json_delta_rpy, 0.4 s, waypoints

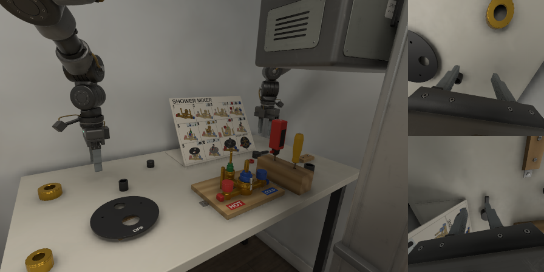R 545 -258 110, -1 0 -100, -97 -26 1, 40. L 478 493 92, 0 0 -100, 99 12 0, 73. Base. Camera -242 486 386, 85 -44 -29, -45 -89 4

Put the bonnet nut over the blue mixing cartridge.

{"right": {"position": {"x": -5.2, "y": -1.3, "z": 2.6}, "rotation": {"roll": 0.1, "pitch": -0.4, "yaw": 0.0}}, "left": {"position": {"x": -5.1, "y": -1.2, "z": 3.3}, "rotation": {"roll": 0.1, "pitch": -0.4, "yaw": 0.0}}, "base": {"forward": 2.4, "left": 0.0, "turn_left": 0.5}}
